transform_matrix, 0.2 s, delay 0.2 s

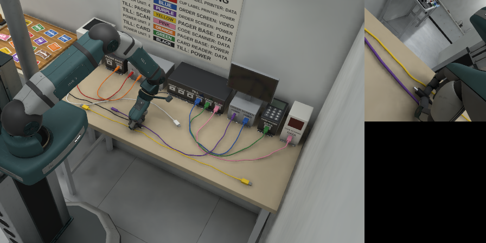R 201 399 846, -10 2 -99, -18 -98 0, 0, tips 18 37 104, 19 57 107, 7 43 66. Base. Camera 775 -483 2039, -26 62 -74, 89 45 6
matrix: 0.979 -0.178 -0.103 0.201 -0.177 -0.984 0.020 0.399 -0.105 -0.001 -0.994 0.846; gripper: 0.000; thumb: 0.018 0.037 0.104; index: 0.019 0.057 0.107; middle: 0.007 0.043 0.066
base: 0.000 0.000 0.000

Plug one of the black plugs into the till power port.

matrix: 0.979 -0.175 -0.104 0.201 -0.174 -0.985 0.018 0.398 -0.105 0.001 -0.994 0.850; thumb: 0.021 0.055 0.094; index: 0.022 0.040 0.096; middle: 0.007 0.044 0.063
